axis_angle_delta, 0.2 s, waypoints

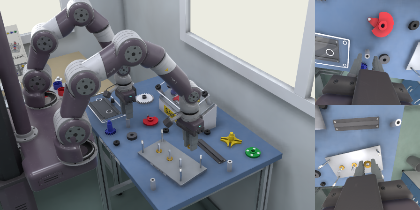R 451 -265 104, 2 0 -100, 12 -99 0, 23. L 374 95 71, 0 -1 -100, 0 -100 1, 34. Base. Camera -193 -1194 998, 41 74 -54, 86 -51 -4

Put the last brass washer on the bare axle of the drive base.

right position: -4.0 0.6 -1.5; rotation: -0.01 0.26 0.96 2.6; gripper: 2.0
left position: 0.0 0.0 0.1; rotation: -0.24 -0.36 -0.90 0.7
base: 0.0 0.0 0.0
